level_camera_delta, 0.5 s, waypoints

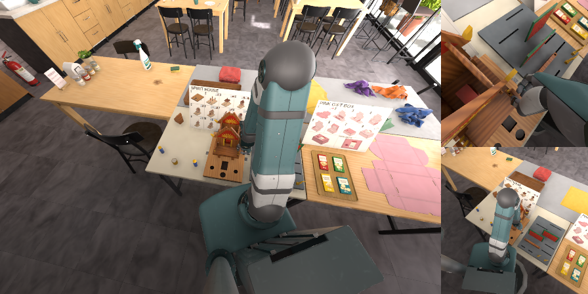R 90 732 438, -60 77 21, 79 61 1, 2, tips 19 60 114, 22 76 99, 5 78 105. Base. Head -17 58. Camera 864, 0 85 53, 100 0 0

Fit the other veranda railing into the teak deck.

R496501498500496499498t501513490i500497500m500497500 B500500500
